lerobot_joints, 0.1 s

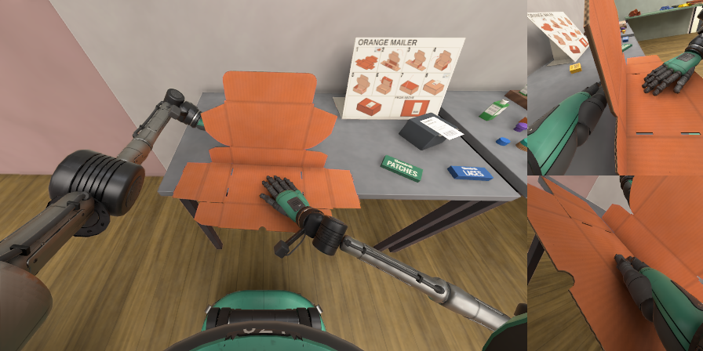R joints 16 46 -52 126 -6 -47 47, 412 -51 736, 28 14 -95, 84 45 31, 30, tips 55 104 75, 27 144 96, 4 154 100, -18 145 97, -40 122 86. L joints 70 12 -25 29 79 -96 -61, 583 122 822, -42 -26 -87, -30 94 -14, 29, tips 54 -105 74, 27 -144 97, 4 -153 102, -17 -145 98, -40 -122 85. Torso joints 214. Base. Head 0 43. Camera 150 0 1255, 61 0 -79, 0 -100 0
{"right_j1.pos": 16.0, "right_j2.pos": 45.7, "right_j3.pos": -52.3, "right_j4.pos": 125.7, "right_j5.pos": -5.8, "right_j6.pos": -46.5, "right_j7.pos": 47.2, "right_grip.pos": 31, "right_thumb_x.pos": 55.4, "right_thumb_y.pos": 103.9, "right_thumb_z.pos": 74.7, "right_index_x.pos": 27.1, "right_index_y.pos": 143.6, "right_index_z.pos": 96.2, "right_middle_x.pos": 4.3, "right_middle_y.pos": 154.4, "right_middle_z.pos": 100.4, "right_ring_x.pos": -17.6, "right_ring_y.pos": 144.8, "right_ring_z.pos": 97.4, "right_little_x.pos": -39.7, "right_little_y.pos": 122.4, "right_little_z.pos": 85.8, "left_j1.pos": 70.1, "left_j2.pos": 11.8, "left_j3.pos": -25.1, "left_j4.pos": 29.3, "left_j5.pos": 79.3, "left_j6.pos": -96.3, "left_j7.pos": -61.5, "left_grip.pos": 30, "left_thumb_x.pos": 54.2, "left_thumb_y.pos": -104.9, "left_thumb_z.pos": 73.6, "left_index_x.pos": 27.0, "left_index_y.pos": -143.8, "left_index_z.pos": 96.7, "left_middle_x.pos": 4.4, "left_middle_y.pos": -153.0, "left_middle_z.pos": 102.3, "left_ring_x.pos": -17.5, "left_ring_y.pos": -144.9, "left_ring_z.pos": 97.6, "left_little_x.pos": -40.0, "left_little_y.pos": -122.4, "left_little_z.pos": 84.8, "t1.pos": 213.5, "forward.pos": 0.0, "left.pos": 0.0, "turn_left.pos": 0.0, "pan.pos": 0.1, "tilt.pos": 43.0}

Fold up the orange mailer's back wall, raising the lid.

{"right_j1.pos": 18.1, "right_j2.pos": 45.5, "right_j3.pos": -53.8, "right_j4.pos": 124.4, "right_j5.pos": -1.0, "right_j6.pos": -49.1, "right_j7.pos": 44.9, "right_grip.pos": 16, "right_thumb_x.pos": 55.3, "right_thumb_y.pos": 103.9, "right_thumb_z.pos": 74.6, "right_index_x.pos": 27.6, "right_index_y.pos": 135.9, "right_index_z.pos": 104.4, "right_middle_x.pos": 6.3, "right_middle_y.pos": 139.8, "right_middle_z.pos": 114.2, "right_ring_x.pos": -15.8, "right_ring_y.pos": 136.8, "right_ring_z.pos": 105.7, "right_little_x.pos": -39.7, "right_little_y.pos": 122.5, "right_little_z.pos": 84.6, "left_j1.pos": 68.3, "left_j2.pos": 12.4, "left_j3.pos": -26.2, "left_j4.pos": 34.3, "left_j5.pos": 79.1, "left_j6.pos": -102.9, "left_j7.pos": -52.8, "left_grip.pos": 32, "left_thumb_x.pos": 58.4, "left_thumb_y.pos": -103.3, "left_thumb_z.pos": 73.4, "left_index_x.pos": 27.1, "left_index_y.pos": -143.8, "left_index_z.pos": 96.7, "left_middle_x.pos": 4.4, "left_middle_y.pos": -153.1, "left_middle_z.pos": 102.2, "left_ring_x.pos": -17.6, "left_ring_y.pos": -145.4, "left_ring_z.pos": 96.8, "left_little_x.pos": -40.1, "left_little_y.pos": -122.4, "left_little_z.pos": 84.8, "t1.pos": 212.9, "forward.pos": -0.1, "left.pos": 0.0, "turn_left.pos": 0.0, "pan.pos": 0.1, "tilt.pos": 43.0}
